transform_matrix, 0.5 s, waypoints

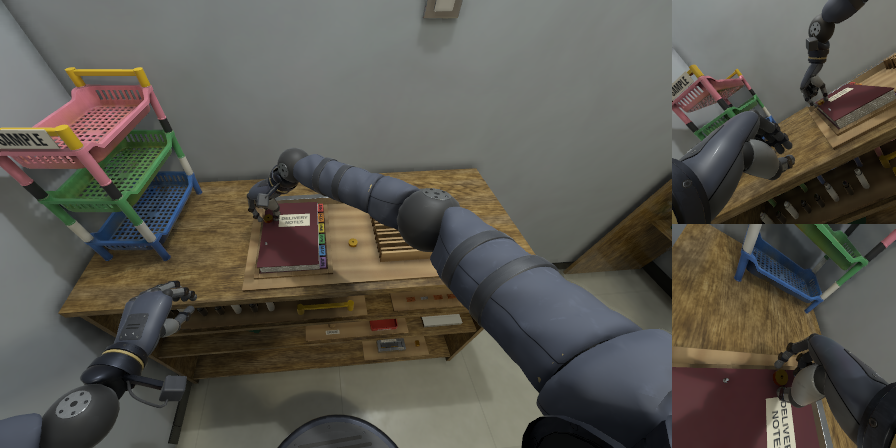R 661 108 63, 0 0 -100, 54 84 0, 13, tips 4 27 125, 26 65 126, 7 45 70, -10 42 61, -22 40 55. L 406 248 102, 55 -14 -82, -83 4 -56, 8, tips 15 -35 124, 21 -58 126, 4 -58 125, -12 -59 122, -28 -61 109. Base. Head -8 48. Camera 128 -10 612, 66 -9 -75, -13 -99 0
right matrix: -0.842 0.540 -0.004 0.661 0.540 0.842 -0.003 0.108 0.002 -0.005 -1.000 0.063; gripper: 0.013; thumb: 0.004 0.027 0.125; index: 0.026 0.065 0.126; middle: 0.007 0.045 0.070; ring: -0.010 0.042 0.061; little: -0.022 0.040 0.055
left matrix: -0.113 -0.826 0.553 0.406 -0.989 0.039 -0.144 0.248 0.098 -0.563 -0.821 0.102; gripper: 0.008; thumb: 0.015 -0.035 0.124; index: 0.021 -0.058 0.126; middle: 0.004 -0.058 0.125; ring: -0.012 -0.059 0.122; little: -0.028 -0.061 0.109
base: 0.000 0.000 0.000
head: -0.133 0.845

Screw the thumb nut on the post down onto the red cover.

right matrix: -0.841 0.541 -0.003 0.661 0.541 0.841 -0.003 0.108 0.001 -0.005 -1.000 0.063; gripper: 0.000; thumb: 0.015 0.044 0.123; index: 0.023 0.046 0.121; middle: 0.007 0.045 0.069; ring: -0.010 0.042 0.062; little: -0.021 0.040 0.055
left matrix: -0.113 -0.826 0.553 0.406 -0.989 0.039 -0.144 0.247 0.098 -0.563 -0.821 0.102; index: 0.021 -0.057 0.125; ring: -0.012 -0.060 0.122
head: -0.132 0.842
